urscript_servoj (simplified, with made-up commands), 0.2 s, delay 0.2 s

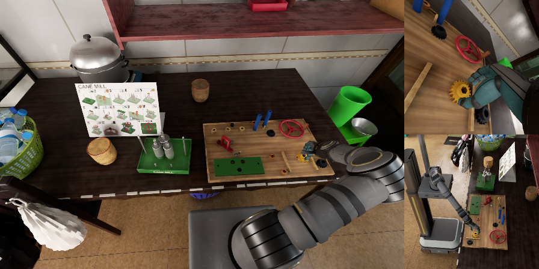R joints 73 61 27 86 -4 6 -38, 437 -389 798, 0 0 -100, 92 -40 0, 44, tips 13 11 105, 18 67 106, 3 68 105. Torso joints 577. Base. Camera 14 152 1543, 61 -4 -79, -7 -100 0
servoj([1.2726, 1.0697, 0.4798, 1.4996, -0.0687, 0.1123, -0.6578])
rq_move(116)
set_thumb([0.013, 0.011, 0.105])
set_index([0.018, 0.067, 0.106])
set_middle([0.003, 0.068, 0.105])
set_torso([0.577])
set_base([0.000, 0.000, 0.0000])

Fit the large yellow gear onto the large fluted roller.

servoj([1.2607, 1.1375, 0.4776, 1.4419, -0.0739, 0.0963, -0.6652])
rq_move(151)
set_thumb([0.013, 0.022, 0.103])
set_index([0.018, 0.060, 0.104])
set_middle([0.003, 0.064, 0.105])
set_base([0.000, 0.000, 0.0002])
